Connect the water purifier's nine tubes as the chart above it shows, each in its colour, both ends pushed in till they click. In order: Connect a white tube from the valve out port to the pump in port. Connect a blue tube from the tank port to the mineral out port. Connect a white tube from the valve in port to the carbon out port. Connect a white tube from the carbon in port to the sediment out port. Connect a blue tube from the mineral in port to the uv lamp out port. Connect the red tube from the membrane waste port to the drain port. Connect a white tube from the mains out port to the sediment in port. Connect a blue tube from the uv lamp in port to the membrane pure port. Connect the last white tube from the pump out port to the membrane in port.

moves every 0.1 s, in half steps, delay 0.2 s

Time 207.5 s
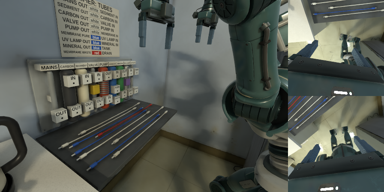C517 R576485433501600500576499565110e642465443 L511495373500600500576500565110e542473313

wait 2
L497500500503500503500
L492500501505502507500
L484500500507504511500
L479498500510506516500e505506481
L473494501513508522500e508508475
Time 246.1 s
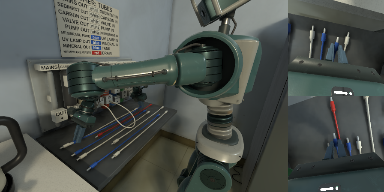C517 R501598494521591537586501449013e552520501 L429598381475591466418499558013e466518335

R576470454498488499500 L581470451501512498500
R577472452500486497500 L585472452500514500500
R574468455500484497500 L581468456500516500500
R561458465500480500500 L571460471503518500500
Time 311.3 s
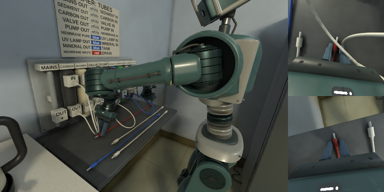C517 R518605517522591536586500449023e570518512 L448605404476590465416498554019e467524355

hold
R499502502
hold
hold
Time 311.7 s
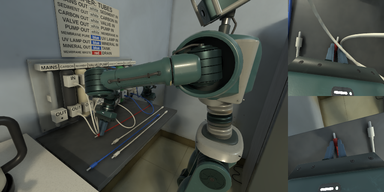C517 R518605517522591536586500449012e570518512 L448605405476590465416498555012e467524355

R500496500 L503500497
R503488500 L504492495
R512478495500498500500 L513482490
R527476486 L528476482
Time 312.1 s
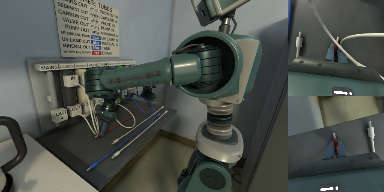C517 R518605517522591536586500449012e570518512 L448604404476590465416499555012e467524355

R546478473 L548478467498500499500
R561484462499498502500 L566482459498502499500
R571490456 L578488451
R576492454499498502500 L584490450498504499500
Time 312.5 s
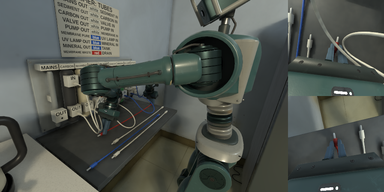C517 R524600514521591536586500450012e576515515 L454600400477591465416500555012e466521349

R566484459500492503500 L575484458498508499500
R550472469499486507500 L557472472500514500500
R528458479497480510500 L539456488500520500500
R511446491495474512500e556472505 L524446502498526499500
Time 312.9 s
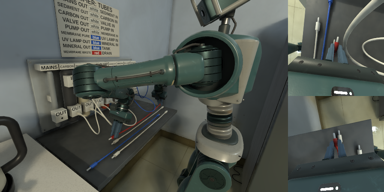C517 R539597505517591537588502453012e588513518 L471597391476591466419500558012e466520341

R498436496497470513500e559466505 L511436512498530499500
R494432498497470516500 L507434516498532499500
R493430499496470517500 L506432518500534500500
R493430499494468516500 L507432519500534500500
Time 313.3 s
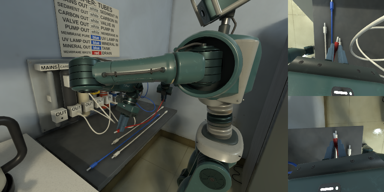C517 R543586502502593536595510470012e601507519 L477586390470591471431500572012e465514339

R493436499496468515500 L509436521500532500500
R493442496497468516500 L512442529498532499500
R493454496496468517500 L519454540498532499500
R494466498496470517500 L527466552500532500500
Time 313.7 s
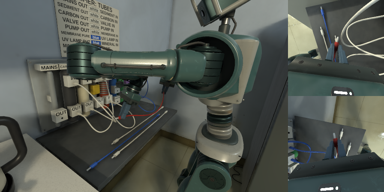C517 R541571501482593531597521493012e617504518 L479571394463591479451500587012e464506339

R494476498497470516500 L532476561500532500500e504478561
R493484496496468515500 L537484568500532500500
R494486495494468516500 L537486571500534500500
R494488495496468517500 L537488571500534500500
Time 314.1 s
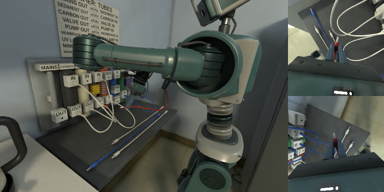C517 R540562501464591522593533515012e630505514 L484563405459591488474501597012e465501349

R490492497496468517500 L535492574501532498500
R483498501496468517500 L528500579501532498500
R475506508497468516500 L518508584501532498500
R470514511496468515500 L512516586500534500500
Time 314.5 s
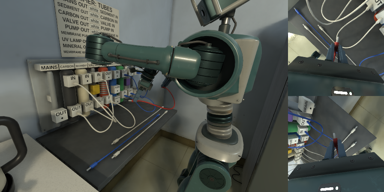C517 R538560499449586509582545535012e640507509 L493560420458591498499502600012e467499364

R466520513494468516500 L507522587500534500500
R462522515496470517500 L502524588501532498500
R458522519497472516500 L493528586503530500500
R452524523498474514500 L483532580503528500500
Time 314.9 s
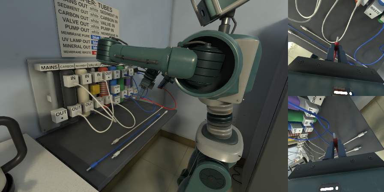C517 R531563502439579492565556551012e640508509 L496563439459591508524502597012e472500376

R446526527498478512500 L468536569501522498500
R440530533498482509500 L453542559500516500500
R434530538500488506500e420500527 L439546551502512501500
R432530540500492506500e421500522 L430546543503510500500
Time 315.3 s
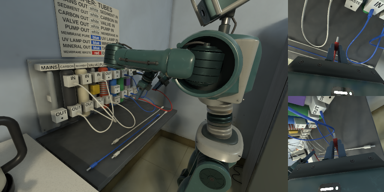C517 R521568506434571478548564560012e630507514 L493570456462591516543502590012e476504383

R439524535502494504500e430512512 L436540535501508498500
R447518531500494503500e448538506 L444532529500506500500
R454516529e460558501 L451526527
R458516528e463560497 L455520525502502501500
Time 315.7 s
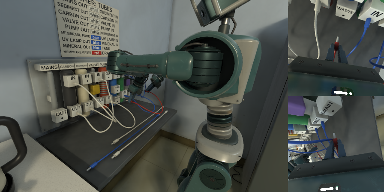C517 R507574515433569472541565564012e613508519 L480579466463591519550502587012e477511386

R466512521502500501500e473546495 L464512522
R477506515e483530496 L474506512
R488502508500500500500 L486502507
hold
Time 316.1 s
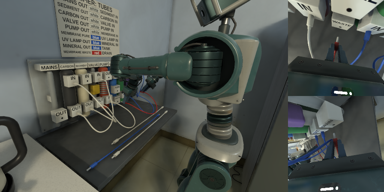C517 R497577520433568471539566564012e605520518 L470584472463591520552502586012e479514388

hold
hold
hold
hold
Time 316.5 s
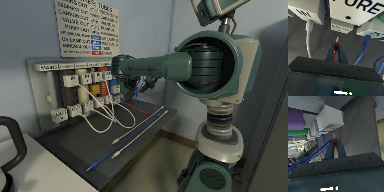C517 R496578521433568470539566564012e603522518 L468584473463591520552502586012e480514389

hold
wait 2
R499502502 L499502502
R495504503 L495502503
R492504504e494512498 L493504505
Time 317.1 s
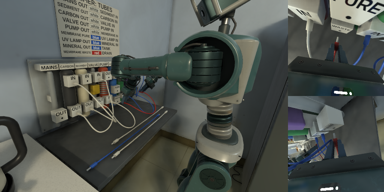C517 R496578521433568471539566564012e603522518 L468584473463591520552502586012e480514389

R493504505e495518496 L492504506
R493504505 L492504506
R492504504 L492502506
R492504504e493514496 L492502506
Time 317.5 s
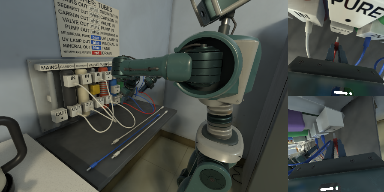C517 R495578522433568470539566564012e602524518 L467585474463591520552502586012e480515390

R492502506 L492502506
R492500506 L490500505
R490498505 L490500505
R490500505e490512497 L490500505
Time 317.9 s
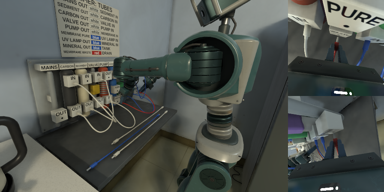C517 R493579523433568470539566564012e600526517 L465585475463591520552502586012e481516391

R490500505e491516495 L493500505
R492500506e493512496 L493500505
L495502503
hold
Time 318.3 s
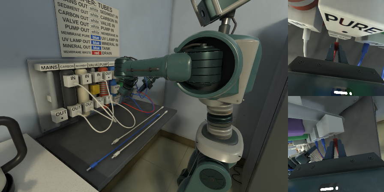C517 R491579524433568470539566564012e598528516 L464585476463591520552502586012e482516392

hold
hold
R493502505502502501500 L492502504
R488502508 L486502507502500501500
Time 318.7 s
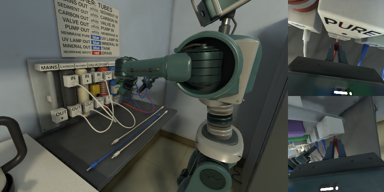C517 R491579524433568470539566564012e598529516 L463585477463591520552502586012e482516392

R484502510500502503500 L483502511503500503500
R483502511500504503500e488514495 L483502511502500504500
R477502515502506504500e487516494 L480502512
R473502516e487512494 L477504515505500504500
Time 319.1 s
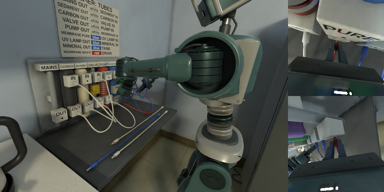C517 R490579525433568470538566564012e597529516 L462585477463590520551502586012e483517393

Re488508495
L478504513
hold
hold
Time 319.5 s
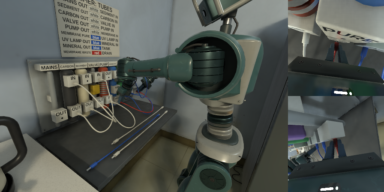C517 R489579525432568471539566564012e595532515 L462585478462590520551502586012e484517394

hold
L477502512503502503500
L477502512503504503500
hold
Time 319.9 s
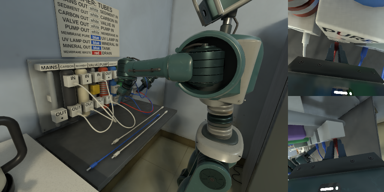C517 R489579525432568471539566564012e595532515 L462585478462590520551502586012e484517394

L485502508502502501500
hold
hold
R493500505502502501500 L493502502500500500500
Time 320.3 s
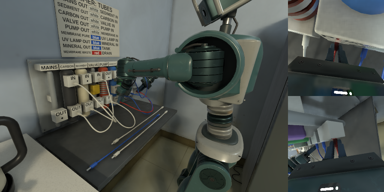C517 R489579525432568471539566564012e595532515 L461585478463591521553502585012e484517394

R503500500500500500500 L501500498500500497500
R504500498 L503500497
R504500498
hold
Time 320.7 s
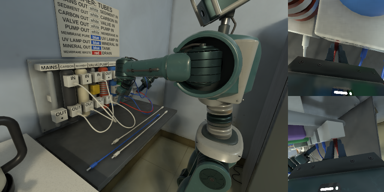C517 R489579525432568471538566564012e596531515 L461585478464591521553501585012e483517393

L500500497498500499500
hold
hold
R501498498500500500500 L503500497
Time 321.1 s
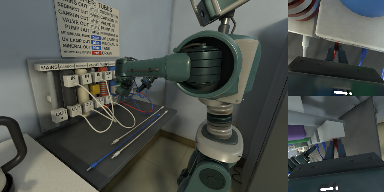C517 R489579525432567471538566564012e596531515 L461585478465591521553501585012e483517393

hold
hold
hold
R501498498
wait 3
R501498498500500500512 L503500497500500500512
